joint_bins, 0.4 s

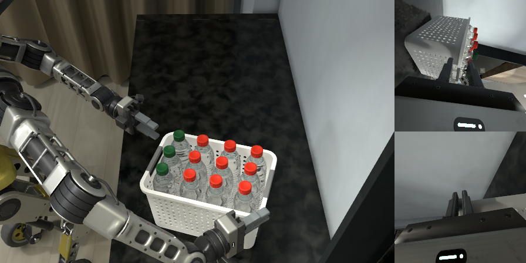R joints 53 102 -108 63 -105 -55 120, 331 -762 950, 97 -24 -2, -5 -11 -99, 10. L joints 52 -12 -90 70 54 5 88, 349 -350 905, 12 -99 0, 0 0 100, 34. Torso joints 367. Camera -133 -981 1869, 46 43 -78, 69 -72 1

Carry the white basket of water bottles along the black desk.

128 128 128 127 128 127 128 0 128 128 128 128 128 128 128 78 128
